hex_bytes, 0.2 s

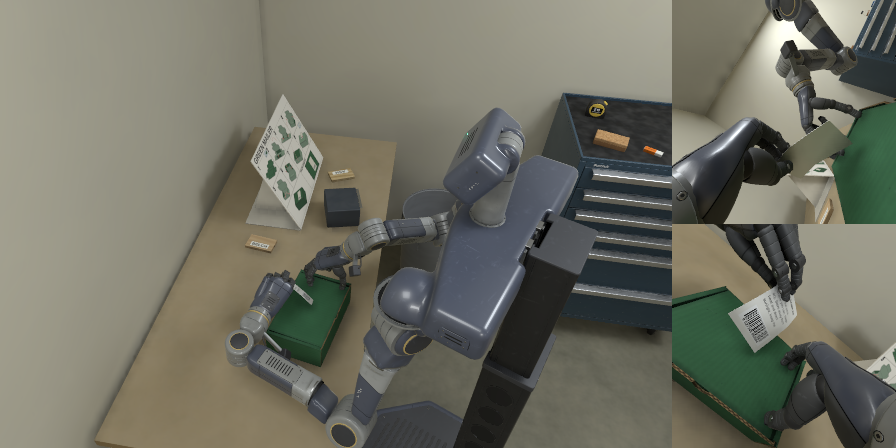R -1 1149 1006, -2 100 1, -98 -2 21, 73, tips 15 3 125, 24 90 125, 6 91 125, -9 40 66, -21 39 60. L -112 1073 940, 4 47 88, -57 74 -37, 0, tips 14 -42 124, 24 -54 125, 4 -50 125, -10 -43 56, -22 -42 51. Base. Camera 1241, 1 68 74, 100 -2 0

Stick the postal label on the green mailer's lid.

8008008008008008003758008008008008008008008008008008008008008008008DC7DF86D81F8AF66CFFF7E780D803800800800800800800800800800800800800800800800
